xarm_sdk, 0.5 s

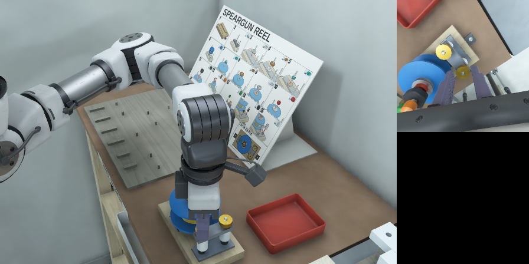R 497 -267 959, 0 0 -100, -61 -79 0, 31. Base. Camera 191 -638 1503, 51 64 -58, 78 -62 0
arm.set_servo_cartesian([496.8, -266.9, 959.2, 180.0, 0.3, -37.9])
arm.set_gripper_position(239)
base.move(0.0, 0.0, 0.0)

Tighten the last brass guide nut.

arm.set_servo_cartesian([496.9, -266.8, 1056.2, 180.0, 0.2, -37.9])
base.move(0.1, 0.0, 0.0)
